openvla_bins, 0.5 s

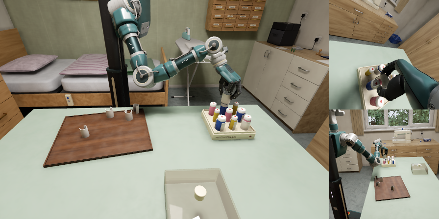R 287 -69 758, -2 84 54, 76 36 -54, 34, tips 15 21 124, 24 70 125, 6 70 125, -10 43 56, -22 42 51. Base. Camera 487, 3 -84 -54

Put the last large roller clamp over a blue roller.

128 149 141 128 128 128 50 128 128 128 128 128 128 128 128 128 128 128 128 128 128 128 128 128 128
